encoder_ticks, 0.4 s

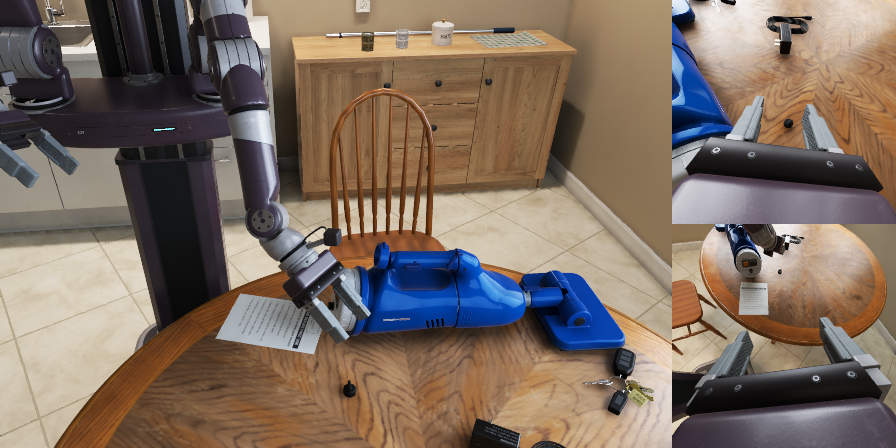R joints 13 4 31 133 97 51 -4, 367 -83 349, 39 70 -60, 92 -28 27, 94. L joints 12 40 77 31 68 -29 138, 569 403 136, 51 57 -64, 73 -68 -2, 55. Torso joints 807. Camera 1232 298 769, -83 10 -54, 12 99 0
2195,2094,2396,3556,3146,2624,2001,94,2190,2502,2922,2397,2823,1721,3619,55,807

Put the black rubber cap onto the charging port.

2195,2094,2396,3557,3145,2625,2001,94,2152,2817,2734,2262,2876,1665,3635,52,807
